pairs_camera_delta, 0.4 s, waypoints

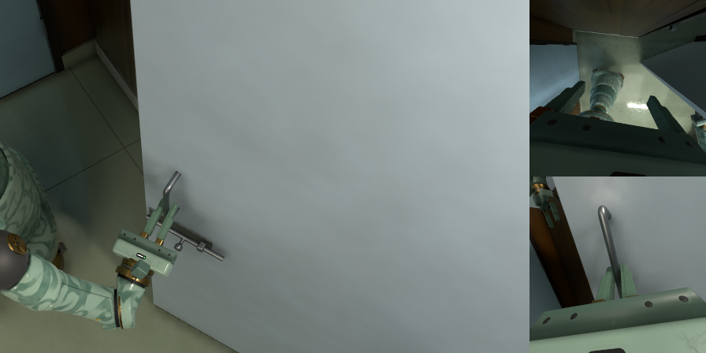R -186 59 1347, 41 -88 24, 91 41 -5, 12. L -297 -440 1314, -13 40 91, 47 83 -30, 110. Camera 2345, 12 -40 -91

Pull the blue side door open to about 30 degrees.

R: position x=-19 y=+37 z=-19 rotation rx=+0.1 ry=-1.4 rz=-1.3 grip=-12 | L: position x=-1 y=+0 z=+0 rotation rx=+0.0 ry=+0.1 rz=+0.0
